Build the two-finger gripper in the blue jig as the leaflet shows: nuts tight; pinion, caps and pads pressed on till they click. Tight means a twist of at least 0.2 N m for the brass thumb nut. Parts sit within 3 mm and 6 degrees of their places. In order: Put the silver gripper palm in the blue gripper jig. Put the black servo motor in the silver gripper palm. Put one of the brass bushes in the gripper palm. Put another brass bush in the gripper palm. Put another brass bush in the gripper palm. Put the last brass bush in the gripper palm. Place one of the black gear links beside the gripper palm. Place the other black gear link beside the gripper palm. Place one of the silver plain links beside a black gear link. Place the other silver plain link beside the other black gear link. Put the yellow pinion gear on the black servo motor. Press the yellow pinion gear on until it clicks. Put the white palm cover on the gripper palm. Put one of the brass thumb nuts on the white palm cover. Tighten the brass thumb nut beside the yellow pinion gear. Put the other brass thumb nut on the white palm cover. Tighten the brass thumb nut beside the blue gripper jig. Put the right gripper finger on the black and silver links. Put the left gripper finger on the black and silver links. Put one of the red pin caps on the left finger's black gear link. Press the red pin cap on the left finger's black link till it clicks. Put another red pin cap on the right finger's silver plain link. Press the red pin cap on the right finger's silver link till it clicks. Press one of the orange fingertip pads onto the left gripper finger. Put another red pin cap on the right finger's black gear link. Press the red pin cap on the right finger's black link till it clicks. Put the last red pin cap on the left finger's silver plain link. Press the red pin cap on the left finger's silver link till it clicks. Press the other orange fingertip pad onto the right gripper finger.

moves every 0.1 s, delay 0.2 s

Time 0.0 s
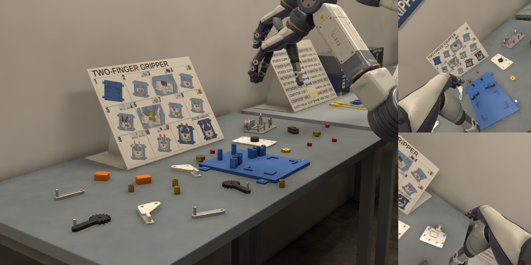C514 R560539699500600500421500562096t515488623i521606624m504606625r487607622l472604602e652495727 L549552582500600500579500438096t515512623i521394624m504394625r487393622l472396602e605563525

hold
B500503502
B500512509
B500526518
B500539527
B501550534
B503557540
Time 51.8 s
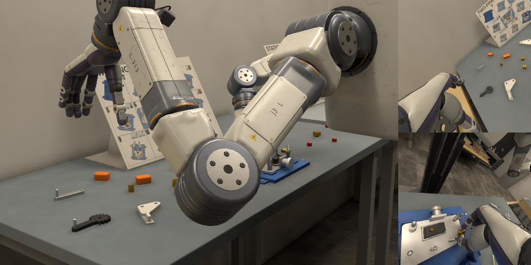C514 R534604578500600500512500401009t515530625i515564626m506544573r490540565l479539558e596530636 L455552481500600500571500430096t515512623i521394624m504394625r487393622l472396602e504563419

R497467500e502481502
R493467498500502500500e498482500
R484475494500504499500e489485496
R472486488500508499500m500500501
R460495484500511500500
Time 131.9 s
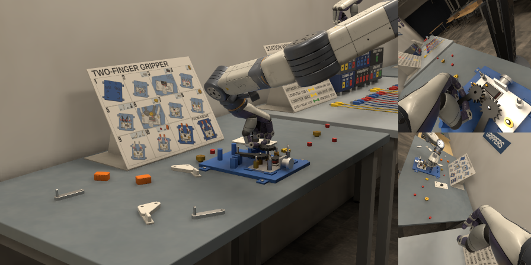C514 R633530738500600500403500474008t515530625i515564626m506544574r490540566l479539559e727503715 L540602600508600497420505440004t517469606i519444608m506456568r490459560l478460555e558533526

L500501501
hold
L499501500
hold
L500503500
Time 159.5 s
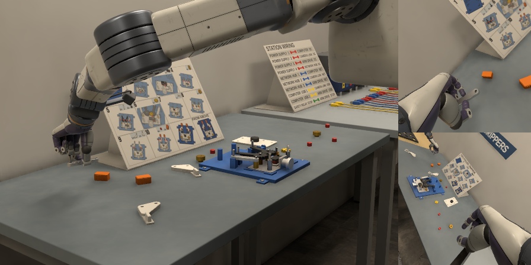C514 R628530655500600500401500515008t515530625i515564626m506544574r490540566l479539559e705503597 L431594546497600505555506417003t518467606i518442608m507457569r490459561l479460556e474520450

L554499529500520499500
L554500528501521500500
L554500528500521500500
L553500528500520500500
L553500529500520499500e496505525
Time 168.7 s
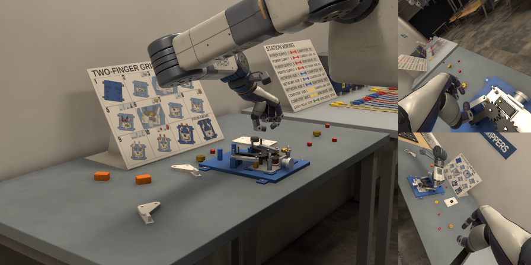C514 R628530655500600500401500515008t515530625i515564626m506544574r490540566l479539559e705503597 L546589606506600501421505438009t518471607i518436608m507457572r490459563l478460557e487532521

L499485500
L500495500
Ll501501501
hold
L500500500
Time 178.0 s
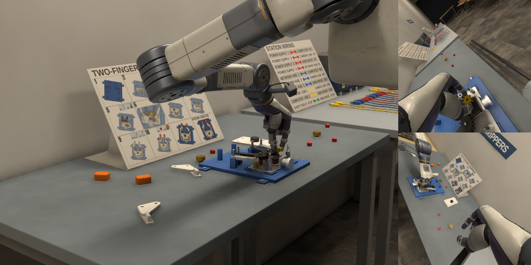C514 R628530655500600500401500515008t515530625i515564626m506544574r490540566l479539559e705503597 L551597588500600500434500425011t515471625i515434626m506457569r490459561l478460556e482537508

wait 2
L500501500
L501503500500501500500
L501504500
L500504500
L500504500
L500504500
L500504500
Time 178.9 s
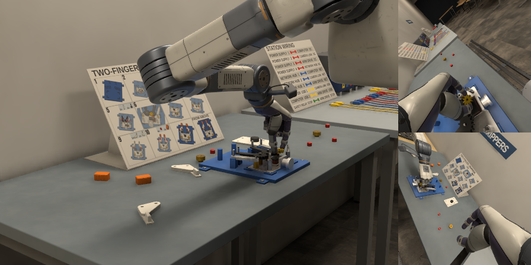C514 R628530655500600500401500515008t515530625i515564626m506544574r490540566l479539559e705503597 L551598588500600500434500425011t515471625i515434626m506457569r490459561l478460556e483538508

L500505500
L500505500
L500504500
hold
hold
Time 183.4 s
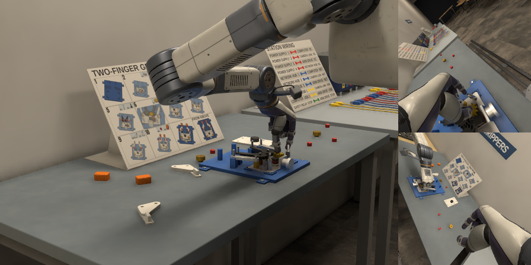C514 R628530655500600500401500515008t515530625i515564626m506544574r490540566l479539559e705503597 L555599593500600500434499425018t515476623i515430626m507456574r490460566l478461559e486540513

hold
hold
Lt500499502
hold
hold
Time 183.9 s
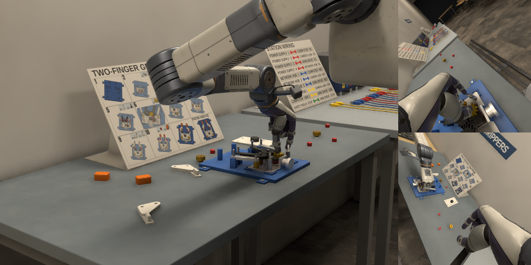C514 R628530655500600500401500515008t515530625i515564626m506544574r490540566l479539559e705503597 L555599593499600499434499425017t515476624i515430626m507456574r490460566l478461559e486539514

hold
Lt501500500
hold
Lt502500500
hold
Lt502500500
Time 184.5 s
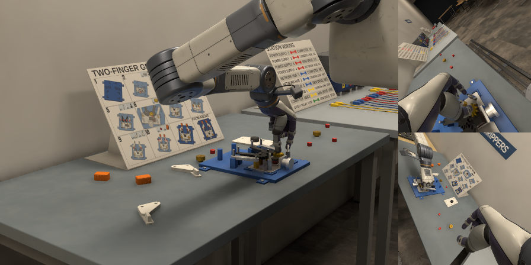C514 R628530655500600500401500515008t515530625i515564626m506544574r490540566l479539559e705503597 L555599593499600500434499425017t514475625i515430626m507456574r490460566l478461559e486540514

Lt502501500
hold
hold
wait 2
Lt502501501
hold
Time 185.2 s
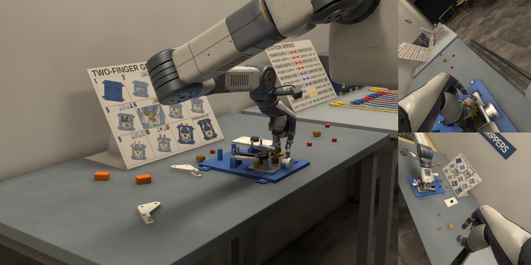C514 R628530655500600500401500515008t515530625i515564626m506544574r490540566l479539559e705503597 L555599593499600500434499425017t515475624i515430626m507456574r490460566l478461559e486540514

hold
hold
Lt502501502
hold
hold
hold
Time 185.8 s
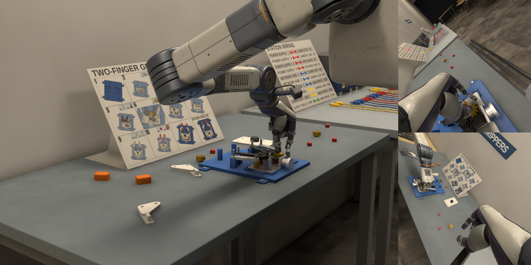C514 R628530655500600500401500515008t515530625i515564626m506544574r490540566l479539559e705503597 L555599593499600500434499425017t515475624i515430626m507456574r490460566l478461559e486540514

hold
Lt502502500
hold
hold
hold
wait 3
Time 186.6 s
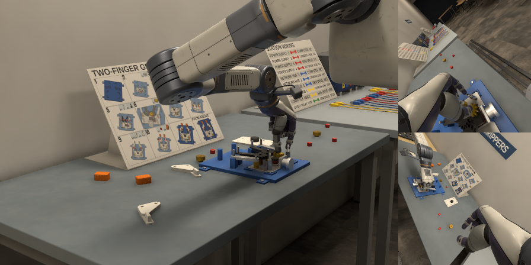C514 R628530655500600500401500515008t515530625i515564626m506544574r490540566l479539559e705503597 L555599593499600500434499425017t515475624i515430626m507456574r490460566l478461559e486540514

Lt503502501
hold
hold
hold
hold
hold
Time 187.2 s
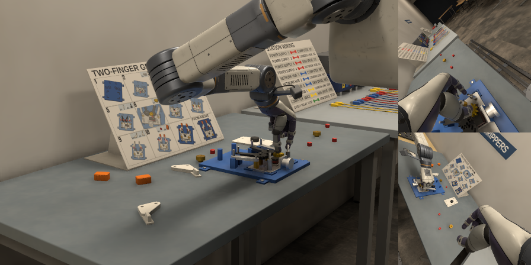C514 R628530655500600500401500515008t515530625i515564626m506544574r490540566l479539559e705503597 L555599593499600500434499425017t515475624i515430626m507456574r490460566l478461559e486540514

hold
hold
hold
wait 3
Lt502503501
hold
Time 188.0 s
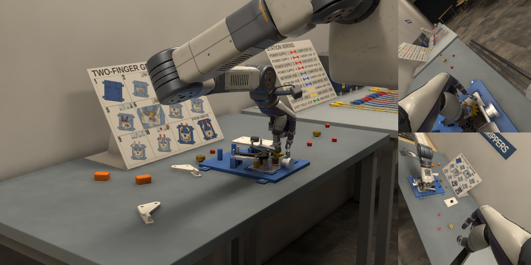C514 R628530655500600500401500515008t515530625i515564626m506544574r490540566l479539559e705503597 L555599593499600500434499425017t515475624i515430626m507456574r490460566l478461559e486540514

hold
Lt502503500
hold
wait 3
Lt502503502
hold
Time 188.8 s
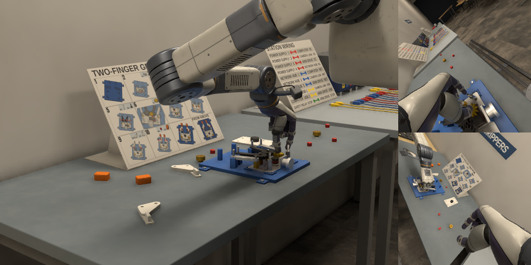C514 R628530655500600500401500515008t515530625i515564626m506544574r490540566l479539559e705503597 L555599593499600500434499425017t515476623i515430626m507456574r490460566l478461559e486540514

hold
hold
hold
hold
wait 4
Lt503504501
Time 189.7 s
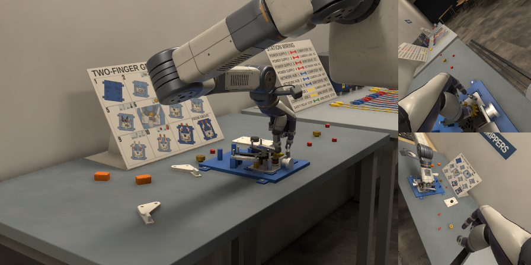C514 R628530655500600500401500515008t515530625i515564626m506544574r490540566l479539559e705503597 L555599593499600500434499425017t515475624i515430626m507456574r490460566l478461559e486540514

hold
hold
hold
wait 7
Lt502504501
hold
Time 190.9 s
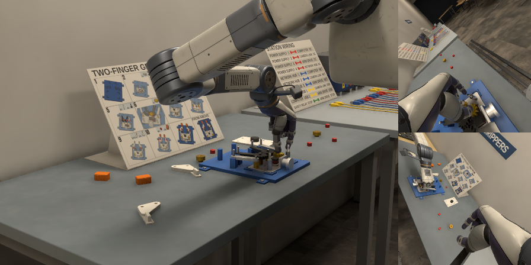C514 R628530655500600500401500515008t515530625i515564626m506544574r490540566l479539559e705503597 L555599593499600500434499425017t515476624i515430626m507456574r490460566l478461559e486540514

Lt502503501
hold
hold
hold
hold
hold
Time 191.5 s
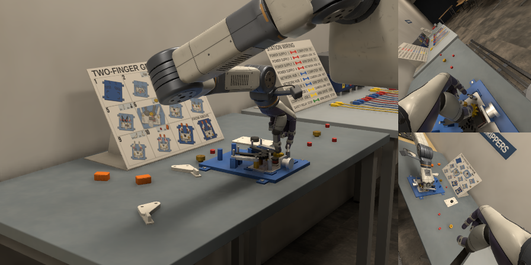C514 R628530655500600500401500515008t515530625i515564626m506544574r490540566l479539559e705503597 L555599593499600500434499425017t515475624i515430626m507456574r490460566l478461559e486540514

hold
Rt500498500i500502500m500500501
Rt499490502i500512502m499501511
Rt499475502i503527502m498513534
Rt500465499i507534499m499542546
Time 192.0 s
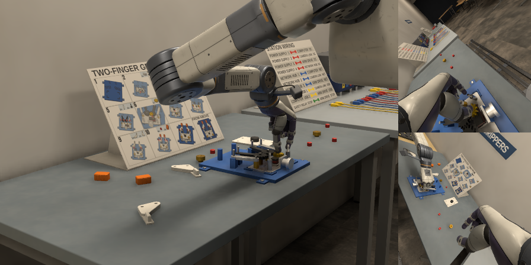C514 R628530655500600500401500515010t515529625i515565626m506544575r490540566l479539559e705503597 L555599593499600500434499425017t515475624i515430626m507456574r490460566l478461559e486540514

Rt501469496i506525497m500554536
Ri505515497m502546514
Rm502525502
Rm501510499
Ri501501500
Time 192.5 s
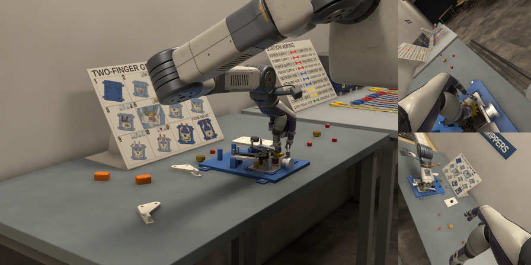C514 R628530655500600500401500515096t515489623i523605625m506601626r490540566l479539559e705503597 L555599593499600500434499425017t515475624i515430626m507456574r490460566l478461559e486540514

hold
Rt500508502i500495501m500495500
Rt500517501i500486501m500488500 L498508498
Ri500487500m500488500 L498503498
Rt500511500i500490500m500488500 L499491498e495493498
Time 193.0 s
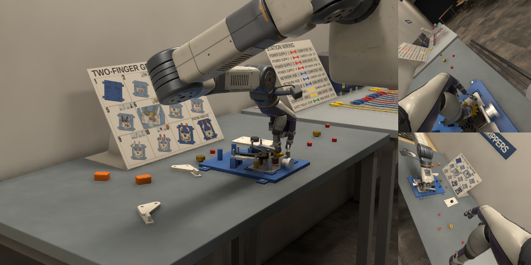C514 R628530655500600500401500515095t515492624i523601625m506603625r490540566l479539559e705503597 L555599593499600500434499425017t515475624i515430626m507456574r490460566l478461559e486540514

Rt500513500i500489500m500488500 L499476498
Rt500514500i500488500m500488500 L496462495501499499500t500502501
Rt500506500i500489500m500488500 L492457490501498499500t499498500
Rt500503500i500495500m500495500 L485455482500496500500t498497499
Rt500502500i500496500m500495500 L479456475500494500500
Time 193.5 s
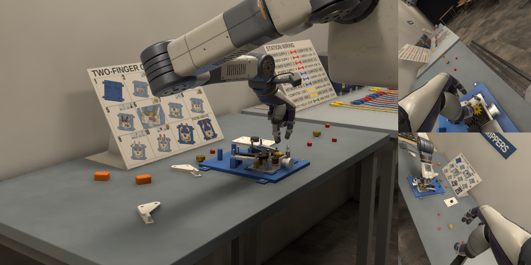C514 R628530655500600500401500515051t515516624i523580625m506582625r490540566l479539559e705503597 L554589592500600500434500425020t517478626i515430626m507456574r490460566l478461559e484535513

L474457469500493500500
Ri500497500r500500499 L472457466500493500500
Rt500501500i501500500m500499500r500501500 L471456465499493500500e480469461
Ri500501500m500499500 L471457465499492500500
Ri500501500 L471457466499492500500
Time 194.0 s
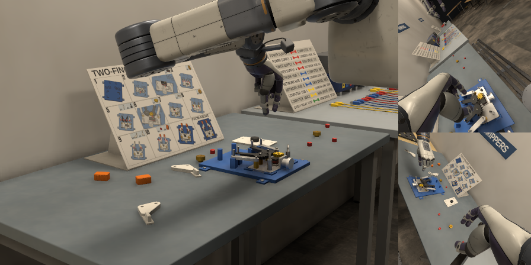C514 R628530655500600500401500515042t515518624i523574626m506576625r490540566l479539559e705503597 L543568578500600501442501418017t515475624i515430626m507456574r490460566l478461559e474525500

L471457465499492500500
L471456465499492500500
L470456465499492500500
L470457465499493500500
L470459466500493500500
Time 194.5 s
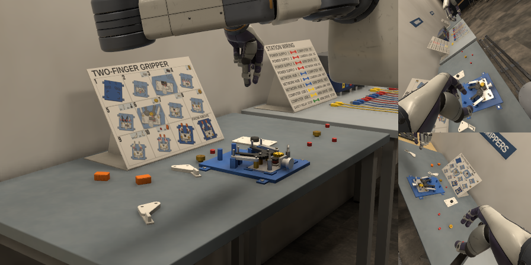C514 R628530655500600500401500515042t515518624i524575626m506575625r490541566l479539559e705503597 L529546561500600501454500411017t515475624i515430626m507456574r490460566l478461559e467511478

L470468466500492499500
L471478465499492499500
L470489465499492500500
L471496465499493500500
R498500500 L471500465499493500500
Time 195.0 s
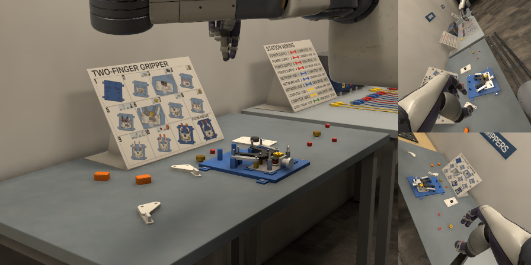C514 R628530655500600500401500515042t515518624i524575626m506575625r490541566l479539559e705503597 L515531544500600501466501406017t515475624i515430626m507456574r490460566l478461559e470501452

R494501500 L471500465500492500500
R484503501 L470500465500492500500
R474507501 L470501465500492500500
R462515501500499500500 L470501466499492500500
R454524501 L470501466499492500500
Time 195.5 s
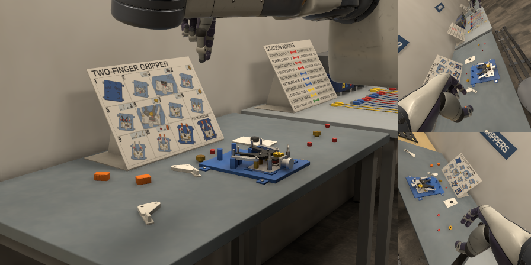C514 R624530655500600500401500515042t515518624i524575626m506575625r490541566l479539559e705502598 L501530527500600501478501402017t515475624i515430626m507456574r490460566l478461559e483498427

R449530502500499500500 L470500466500493500500e533493470
R447533502500499500500 L471500465500493500500e533496473
R447535501 L471500465500492500500
R447536501501499500500 L471500465499492500500
R448535502 L470500465499492500500
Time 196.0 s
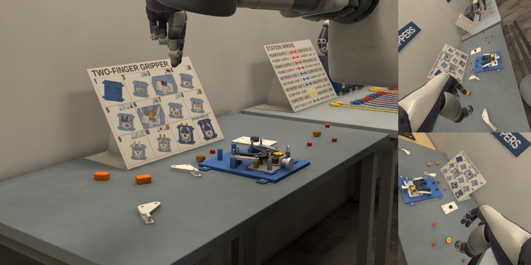C514 R601543656500600499401500513042t515518624i524575626m506575625r490541566l479539559e696499611 L486530511500600501491501400017t515475624i515430626m507456574r490460566l478461559e500495410

R448535502501499501500 L470500465500492500500
R447536502500499501500 L470501465500492500500
R448536501 L471501465500492500500
R447536501501499500500e450504529 L471500465499492500500e515500493
R447535502 L471500465499492501500e513501494
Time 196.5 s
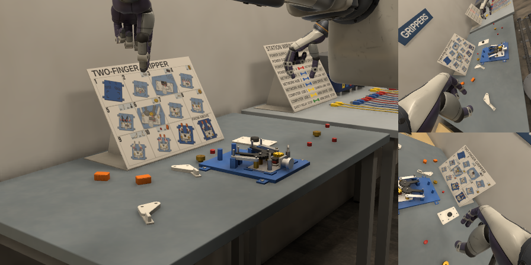C514 R576560656500600499401500512042t515518624i524575626m506575625r490541566l479539559e679499628 L472530494500600501504500400017t515475624i515430626m507456574r490460566l478461559e513493402

R447534503501499500500 L471500467500493501500e509502496
R449535502 L473501468500493500500e507502497
R454535502 L479500475500494500500e505500498
R462536502 L485500481
R474535502501500501500 L492500489500498500500
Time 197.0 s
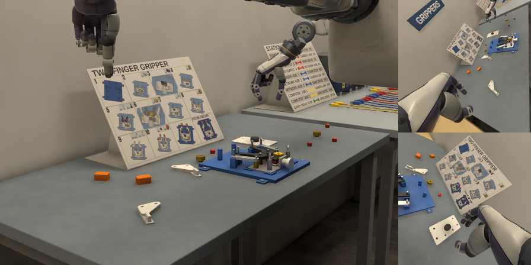C514 R553575657501600499400501510042t515518624i524575626m506575625r490541566l479539559e654503640 L460530479500600501515501401017t515475624i515430626m507456574r490460566l478461559e519493399

R486535501 L496500495
R495532501
R499529501
R500521501
R500513501500500500500
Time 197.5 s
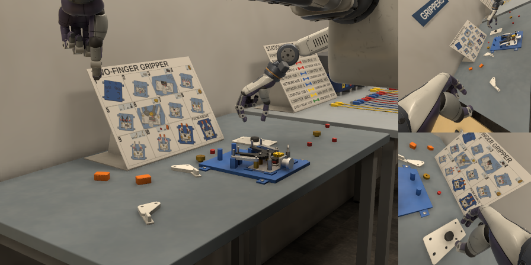C514 R542592657500600500400500510042t515518624i524575626m506575625r490541566l479539559e639511642 L455531474501600501519500402017t515475624i515430626m507456574r490460566l478461559e520493399

hold
hold
R500500500
hold
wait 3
R500504497
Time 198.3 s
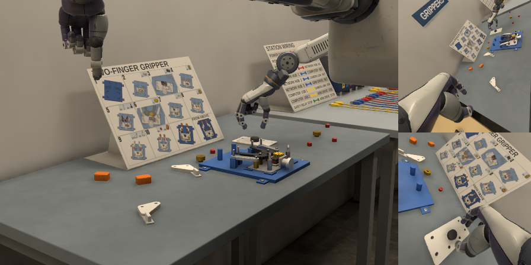C514 R542598657500600500400500510042t515518624i524575626m506575625r490541566l479539559e638514642 L455531474500600501519500402017t515475624i515430626m507456574r490460566l478461559e520493399

R501508494
R501512492
R501512493
R500512495
R500511498
R500510500e495502500
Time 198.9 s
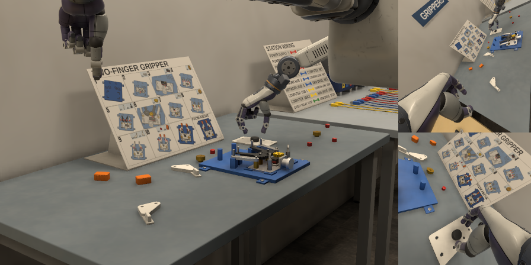C514 R542602655500600500400500510042t515518624i524575626m506575625r490541566l479539559e637515642 L455531474500600501519500402017t515475624i515430626m507456574r490460566l478461559e520493399

R500509501
R500506500
R500505500 L500500500
hold
R500501500
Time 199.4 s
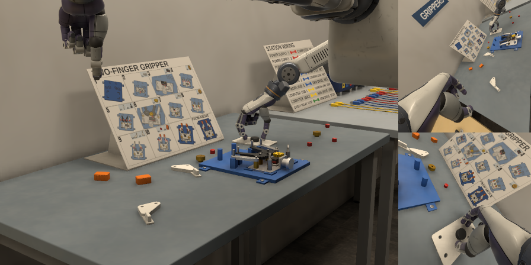C514 R542607654500600500400500510042t515518624i524575626m506575625r490541566l479539559e636517642 L455531474500600501519500402017t515475624i515430626m507456574r490460566l478461559e520493399

hold
hold
Rt500505500i500494500m500495500
hold
Rt500505500i500494500m500495500
Rt499504500i500494500m500495500
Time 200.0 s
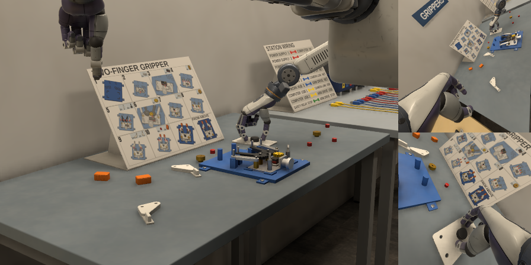C514 R542607654500600500400500510036t515521624i524572626m506572625r490541566l479539559e635517642 L455531474500600501519500402017t515475624i515430626m507456574r490460566l478461559e520493399

Rt499504500i500494500m500495500
Rt500505500i500494500m500495500
Rt500505500i500494500m500495500
Rt500501500i500494500m500495500
Rt500503499i500498499m500499499
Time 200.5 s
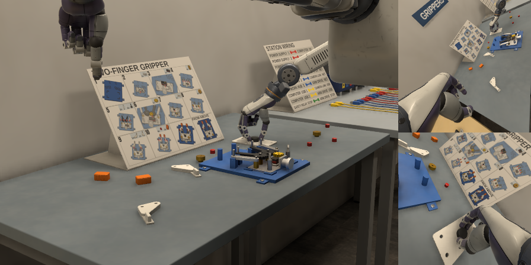C514 R542607654500600500400500510022t515527625i524563626m506565625r490541566l479539559e635517642 L455531474500600501519500402017t515475624i515430626m507456574r490460566l478461559e519493399

Rt501509498i499497499m500498499r500500498l500500499
Rt501514496i499497498m500497498r500500497l500500497
Ri499495498m500495498r500500497
Rt501513497i499493498m500494498r500500497l501501497
Rm500493498r500500497
Rr500500497l501501498
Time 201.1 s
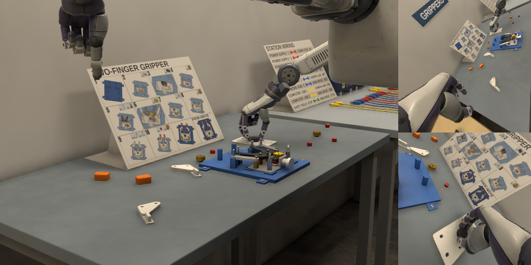C514 R542607654500600500400500510020t515528624i524562625m506564625r490541563l479539557e635517642 L455531474500600501519500402017t515475624i515430626m507456574r490460566l478461559e519493399

Rr500500497l500500498
hold
Rr500501497l500500498
R500499500
R500497500
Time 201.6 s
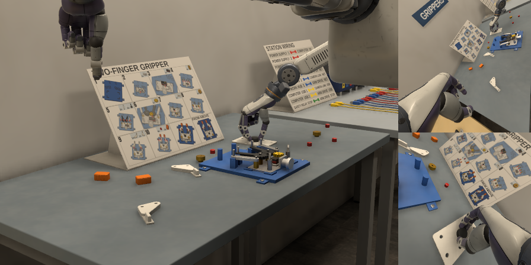C514 R542607654500600500400500510019t515528624i524561626m507564626r490540559l479540553e635517642 L455531474500600501519500402017t515475624i515430626m507456574r490460566l478461559e519493399

R500494500r500501499l500501499
R500489500
R500478497500498500500
R500467493500495500500r499501499
R501460481500488500500
